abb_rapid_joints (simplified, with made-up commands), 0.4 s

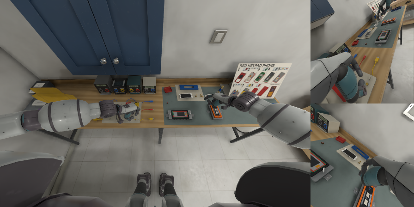R joints 14 71 -29 113 44 -44 31, 544 -413 96, -1 0 -100, 98 18 -1, 0, tips 44 96 117, 40 136 150, 7 50 80. L joints 55 64 -86 121 34 -36 40, 463 175 48, -6 -7 -100, -80 60 0, 1, tips 24 -42 133, 27 -74 136, 9 -54 92. Torso joints 560. Base. Head 2 56. Camera 110 3 758, 56 2 -83, 3 -100 0
T_ROB_R: MoveAbsJ [13.8,70.7,-29.0,113.4,44.1,-44.1,31.2], v10, fine, tool0;
T_ROB_R: g_MoveTo 0.0;
T_ROB_R: Set_thumb [44.2,95.9,116.9];
T_ROB_R: Set_index [40.3,136.1,149.6];
T_ROB_R: Set_middle [7.3,49.7,80.2];
T_ROB_L: MoveAbsJ [54.6,64.4,-86.2,121.3,34.3,-36.0,39.6], v10, fine, tool0;
T_ROB_L: g_MoveTo 1.4;
T_ROB_L: Set_thumb [23.9,-42.4,132.9];
T_ROB_L: Set_index [26.7,-74.4,135.6];
T_ROB_L: Set_middle [8.6,-54.2,92.3];
Set_torso [560.1];
Set_base [0.0,0.0,0.0];
Set_head [2.0,56.0];

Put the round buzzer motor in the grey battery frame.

T_ROB_R: MoveAbsJ [13.8,70.7,-29.0,113.4,44.1,-44.2,31.3], v10, fine, tool0;
T_ROB_R: g_MoveTo 0.5;
T_ROB_R: Set_thumb [44.2,95.8,116.9];
T_ROB_R: Set_index [40.5,135.2,149.8];
T_ROB_R: Set_middle [7.3,49.7,80.1];
T_ROB_L: MoveAbsJ [53.6,64.2,-86.2,120.1,33.6,-35.0,39.4], v40, fine, tool0;
T_ROB_L: g_MoveTo 1.6;
T_ROB_L: Set_thumb [23.8,-42.5,133.0];
T_ROB_L: Set_index [26.7,-74.3,134.9];
T_ROB_L: Set_middle [8.6,-54.2,91.8];
Set_base [0.1,-0.1,0.0];
Set_head [1.8,56.0];
